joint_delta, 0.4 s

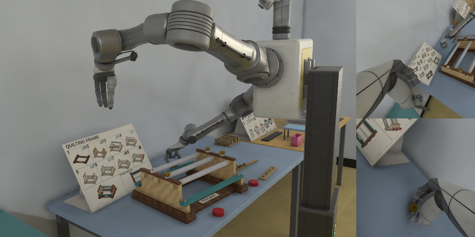R joints 37 33 -58 51 46 -24 20, 726 -335 17, 0 0 -100, 97 23 0, 23, tips 15 31 135, 26 70 135, 6 70 135, -11 44 71. L joints 75 106 -72 121 113 -48 -12, 535 428 530, 0 0 -100, -76 65 0, 28, tips 15 -28 134, 25 -73 135, 7 -73 135, -11 -73 131. Torso joints 930. Base. Camera -240 1351 739, 47 -85 -22, -88 -48 -3

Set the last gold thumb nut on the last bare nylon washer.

R494513508530483484516483t501512497i499496499m500496498r500500495 L500500500501500500500501t500501501m500500500r500500500
